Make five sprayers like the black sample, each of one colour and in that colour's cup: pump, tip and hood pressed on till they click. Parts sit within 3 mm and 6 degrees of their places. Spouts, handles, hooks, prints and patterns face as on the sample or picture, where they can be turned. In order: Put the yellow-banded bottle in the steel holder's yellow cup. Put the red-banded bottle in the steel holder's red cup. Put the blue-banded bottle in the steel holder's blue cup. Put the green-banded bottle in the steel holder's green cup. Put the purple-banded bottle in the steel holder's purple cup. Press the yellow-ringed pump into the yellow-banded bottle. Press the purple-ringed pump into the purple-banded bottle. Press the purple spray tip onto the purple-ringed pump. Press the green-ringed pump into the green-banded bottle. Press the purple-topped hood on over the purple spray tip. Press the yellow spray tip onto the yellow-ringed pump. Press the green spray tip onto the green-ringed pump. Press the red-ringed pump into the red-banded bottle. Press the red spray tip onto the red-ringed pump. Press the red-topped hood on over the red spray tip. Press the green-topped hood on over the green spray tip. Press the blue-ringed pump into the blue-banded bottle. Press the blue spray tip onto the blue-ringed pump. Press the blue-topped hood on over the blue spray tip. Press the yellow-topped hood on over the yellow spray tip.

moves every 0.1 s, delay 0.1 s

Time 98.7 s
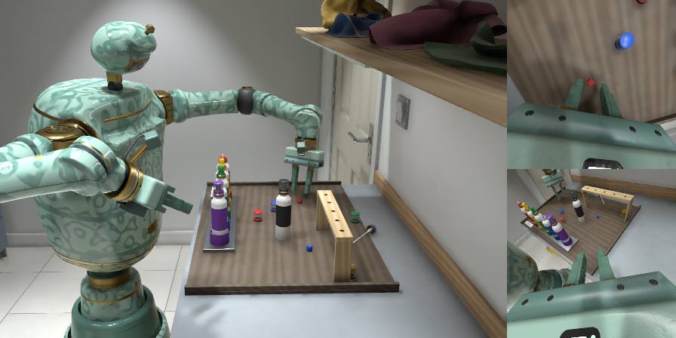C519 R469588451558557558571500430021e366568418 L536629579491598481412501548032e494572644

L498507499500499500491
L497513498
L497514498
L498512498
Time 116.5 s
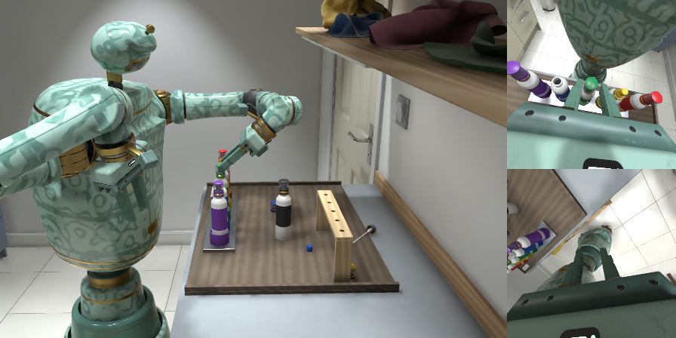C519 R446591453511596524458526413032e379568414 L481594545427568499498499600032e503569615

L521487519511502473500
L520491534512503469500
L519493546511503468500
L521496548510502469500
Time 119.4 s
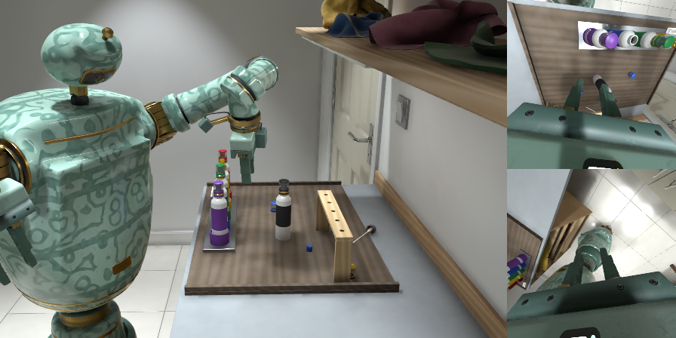C519 R415591399517596520437526427032e340568379 L498589501505597525516475595032e505538559

hold
hold
hold
L508500504499493498503
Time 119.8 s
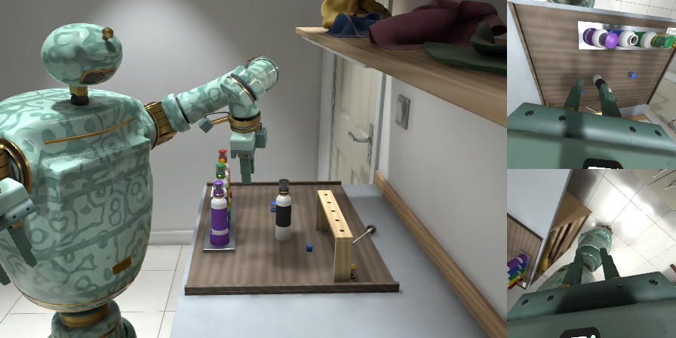C519 R415591400517596520437526427032e340568379 L498589501505597525516475595032e505538559

L517501508497485496500
L526502511495477494500
L532502514494471493500
L534503515494468492500
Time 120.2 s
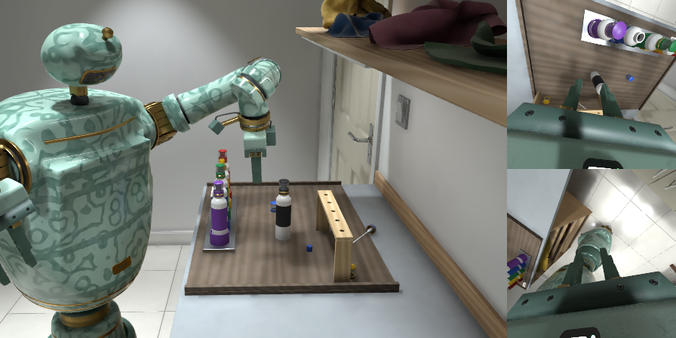C519 R415591400517596520437526427032e340568379 L505590504505598522494479598035e506540564

L534504514495467492500
L533504513495467493500
L532505513495467494500
L532506513495467494500
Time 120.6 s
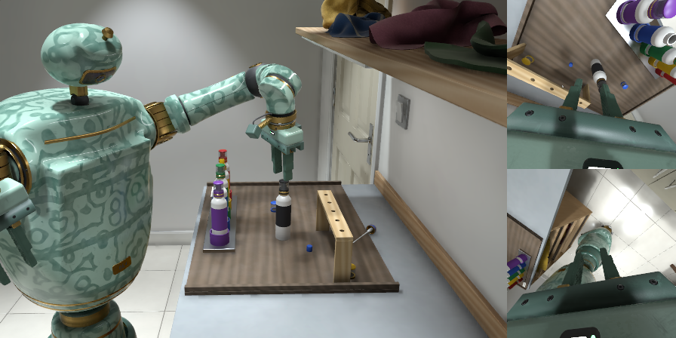C519 R415591400517596520437526427032e340568379 L520591510506599515445490583035e506545573

L531507512495467494500
L529507512496466495500
L528508511496466495500
L528508510496467495500
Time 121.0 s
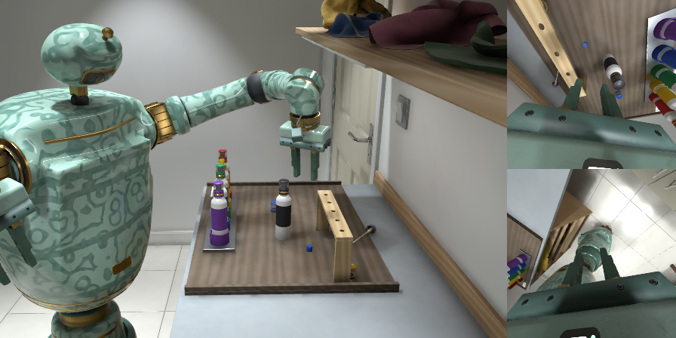C519 R415591400517596520437526427032e340568379 L532594515506599511414500551035e506550577

L527509511497466496500
L526510510497466496500
L526511509497466496500
L525512509497465496500e504516497
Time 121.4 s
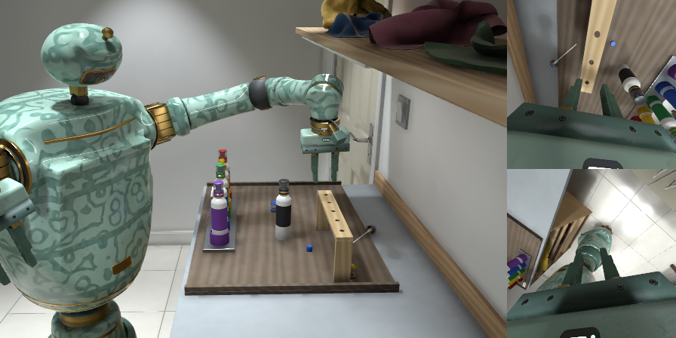C519 R415591400517596520437526427032e340568379 L546598520506599509400507494035e507555578

L523512509498466496500
L523512508498466496500
L522512507498465496500
L521513507499466496500
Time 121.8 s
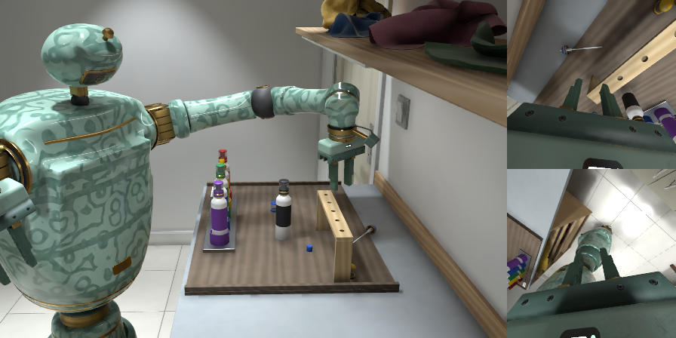C519 R415591400517596520437526427032e340568379 L556603524506599508415510449035e509561575

L520514507499466496500
L520514507498465496500
L519514507498465496500
L517515507498465496500
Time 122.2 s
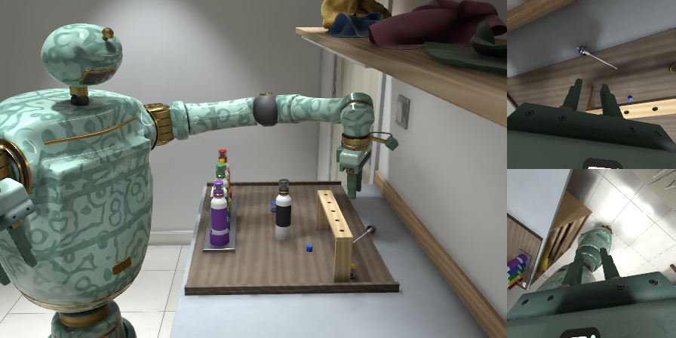C519 R415591400517596520437526427032e340568379 L565609527506599509453511412035e511565571

L516516506498466496500
L515516506498466496500
L513516505498465496500
L511517505498465496500
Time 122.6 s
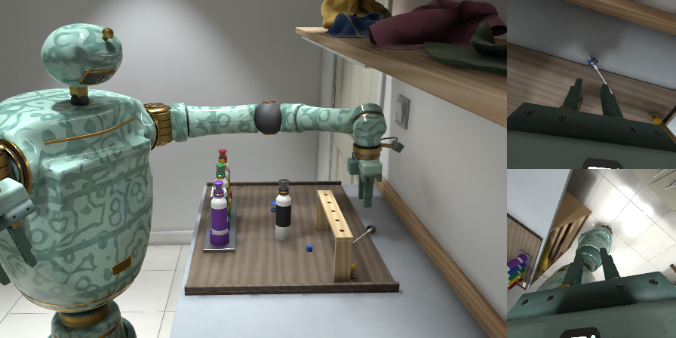C519 R415591400517596520437526427032e340568379 L574617530506599509512508401035e512570566

L510518505498466496500
L507518504497468496500
L505517503497471496500
L502512502498480498500
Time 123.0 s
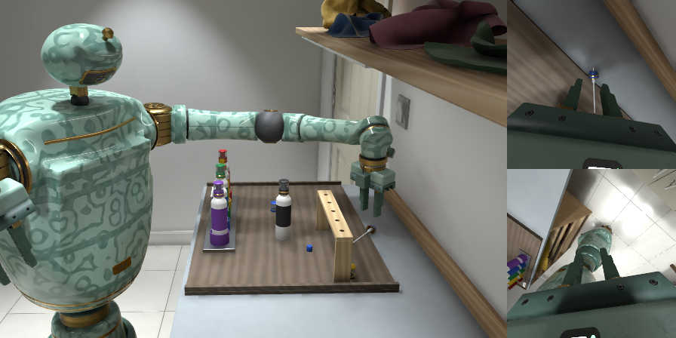C519 R415591400517596520437526427032e340568379 L579625532507599508561502421035e512575563

L500507500499488499500
L500503500500494499500
hold
hold
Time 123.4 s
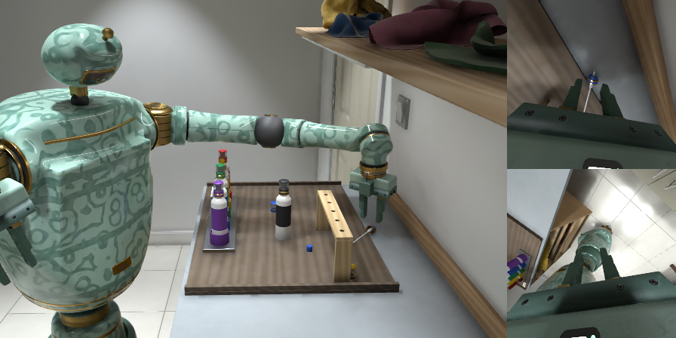C519 R415591400517596520437526427032e340568379 L580629532507599507577499436035e512578563

L501506500500501500500
L502512501
L502514501500501500500
L501513501
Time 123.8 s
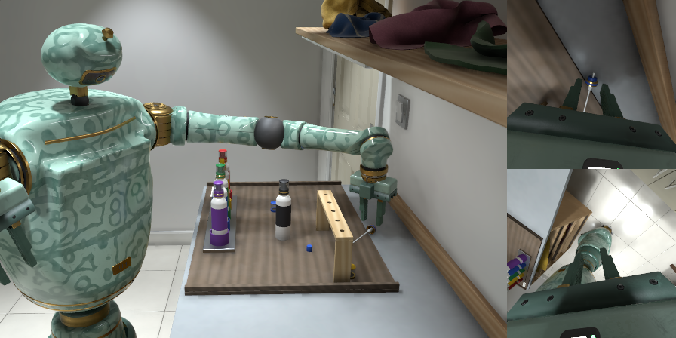C519 R415591400517596520437526427032e340568379 L580632532507599507576499435035e512579562

L500510501
L500507501
L500504501
L500501500
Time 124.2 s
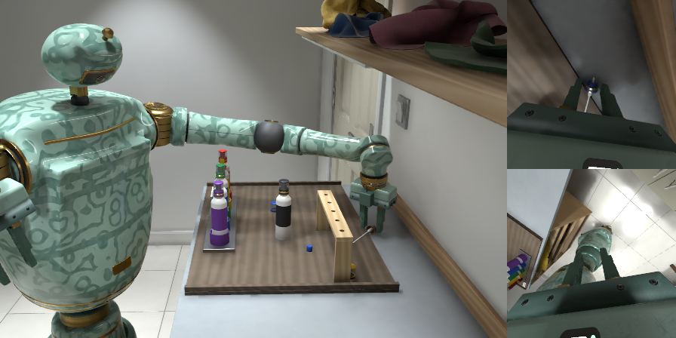C519 R415591400517596520437526427032e340568379 L581637533507599507576499435035e512582561

hold
hold
L500499500500500500466
hold
hold
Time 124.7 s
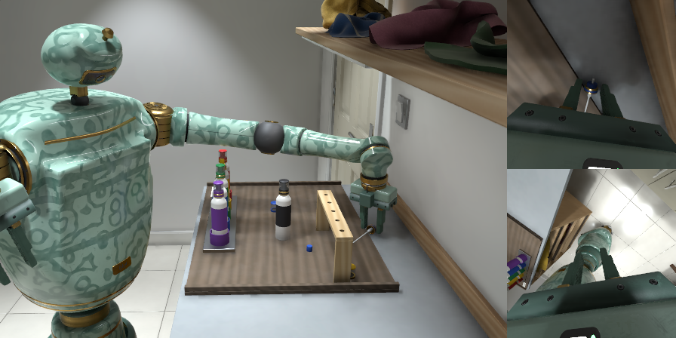C519 R415591400517596520437526427032e340568379 L581637533507599507576499435030e512582560

hold
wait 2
L499496500
L499491500
L500480500501505498500
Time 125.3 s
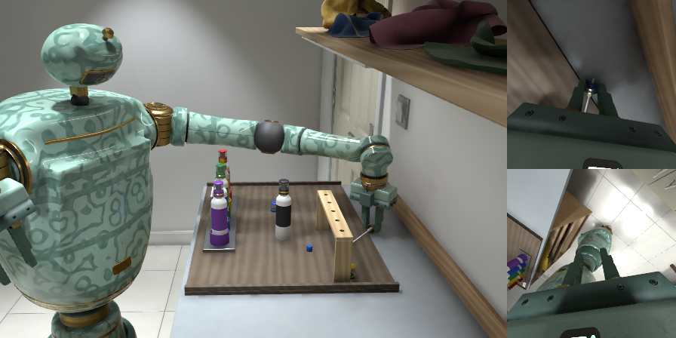C519 R415591400517596520437526427032e340568379 L581636532507599507576499435024e512582561

L502466500503514496500
L504457500505522495500
L506454500506527493500
L506453500506529491500
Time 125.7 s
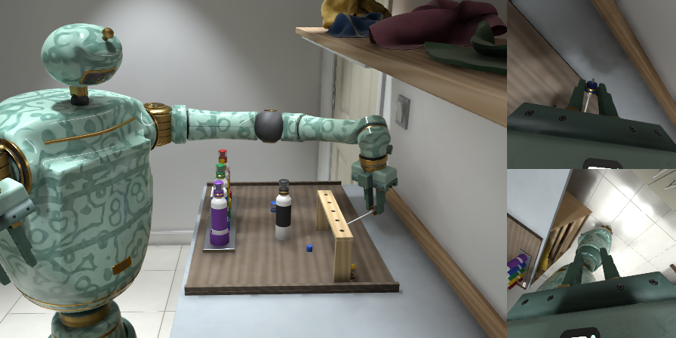C519 R415591400517596520437526427032e340568379 L582621532516598510557499418024e512575565

L506454499505530490500
L502457498503531489500
L496461498502531489500
L489466498500530489500
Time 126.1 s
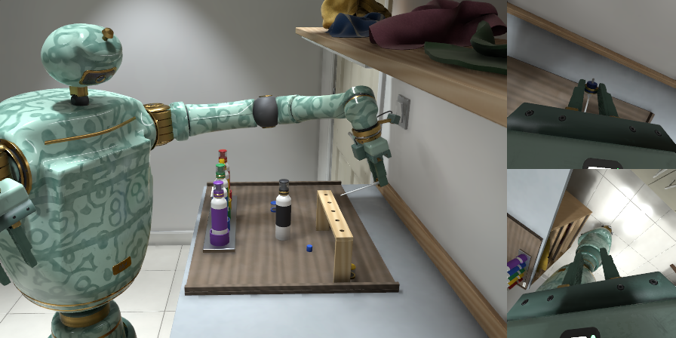C519 R415591399517596520437526427032e340568379 L583601532536593505514499401024e510567574

L482469497499531488500
L475473497497531488500
L469476496495531488500
L465479496494531489500
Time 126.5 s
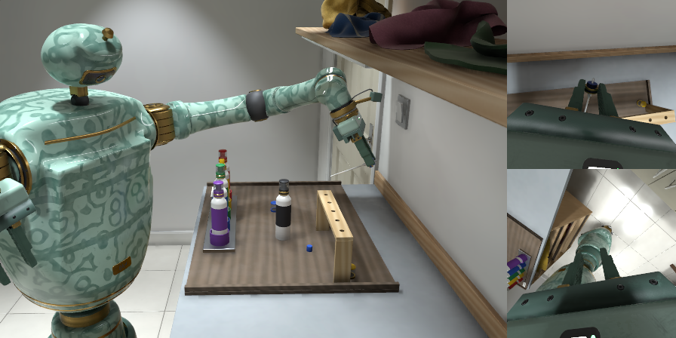C519 R415591400517596520437526427032e340568379 L574588530551584482467500406024e504566591

L461482496493530490500
L457484496491530490500
L453486496490530491500
L450488496489530493500
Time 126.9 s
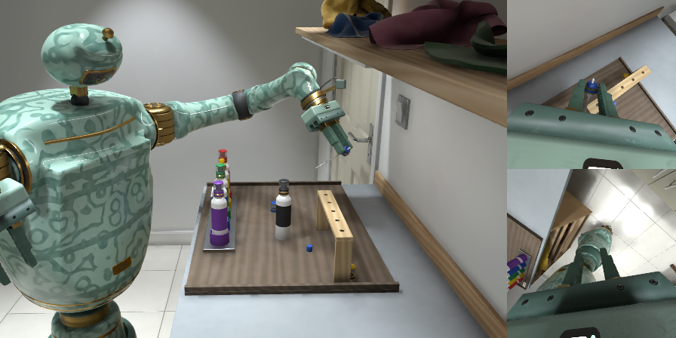C519 R415591400517596520437526427032e340568379 L556580529550571450428502430024e491569608

L448490496488530495500
L447491497487529496500
L446491498486529497500
L446492498486530498500
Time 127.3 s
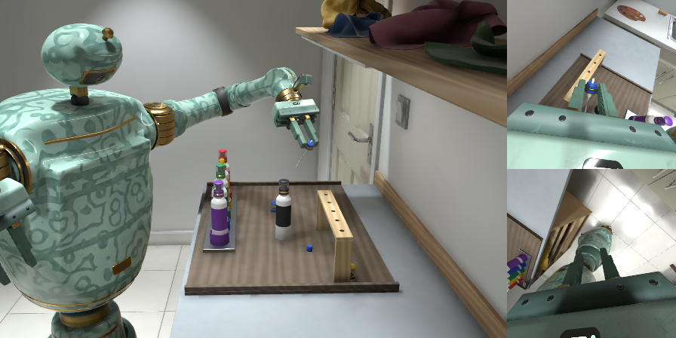C519 R415591400517596520437526427032e340568379 L533576527527557422405501468024e475568621

L447493498485530499500e481502510
L449493499485530501500
L450493500484531503500
L452495500484531505500
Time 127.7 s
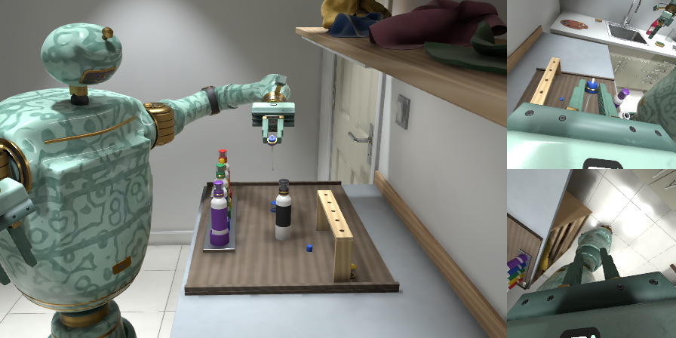C519 R415591400517596520437526427032e340568379 L509573527489538408401501512024e465568626

L454496500484531506500
L457498501485532508500
L461499502486532510500
L467501503487529512500
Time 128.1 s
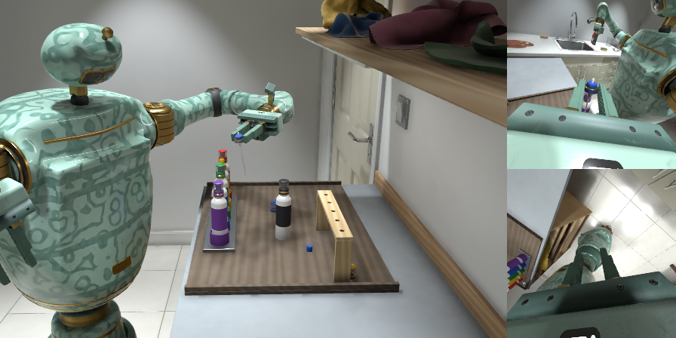C519 R415591400517596520437526427032e340568379 L489572527445514418417502556024e469570625

L474502503489526512500
L483502502492520509500
L491502501496512506500
L496501501498506503500
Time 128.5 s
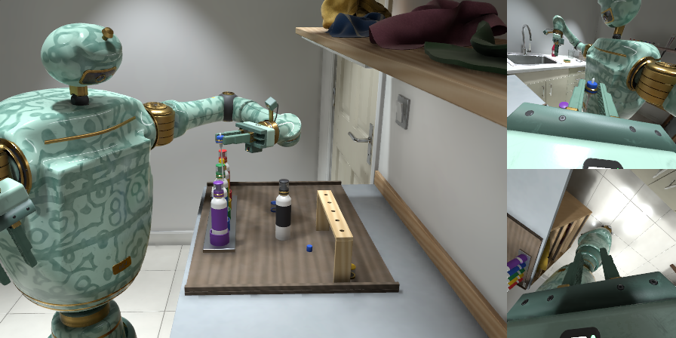C519 R415591400517596520437526427032e340568379 L480573528420494441441501580024e479572619

L498501500
L499500500
hold
hold
L499502500500500501500
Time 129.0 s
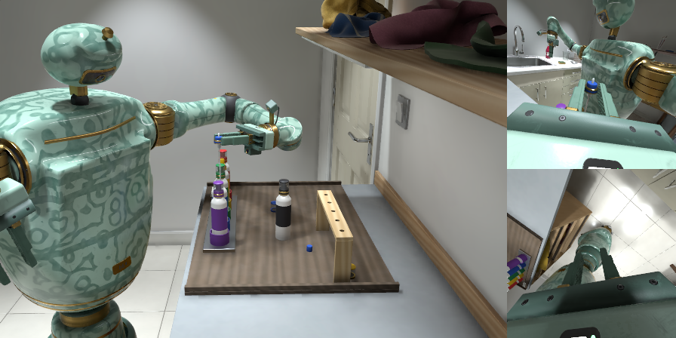C519 R415591400517596520437526427032e340568379 L479574528418492444443501582024e481572617

L498506499
L498511499
L499516500
L499524501
